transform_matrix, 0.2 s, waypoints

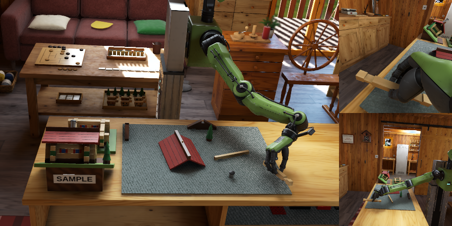R 241 -837 71, 0 -48 -88, -97 -21 12, 14, tips 14 32 124, 24 60 126, 6 61 125, -10 41 57. Base. Camera -365 -2123 1036, 11 87 -49, 99 -8 8
matrix: 0.240 -0.971 -0.001 0.241 -0.853 -0.210 -0.478 -0.837 0.464 0.115 -0.878 0.071; gripper: 0.014; thumb: 0.014 0.032 0.124; index: 0.024 0.060 0.126; middle: 0.006 0.061 0.125; ring: -0.010 0.041 0.057
base: 0.000 0.000 0.000

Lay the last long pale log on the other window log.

matrix: 0.293 -0.956 0.008 0.247 -0.819 -0.255 -0.515 -0.841 0.494 0.144 -0.857 0.072; gripper: 0.000; thumb: 0.016 0.042 0.122; index: 0.023 0.053 0.124; middle: 0.006 0.057 0.123; ring: -0.010 0.042 0.056
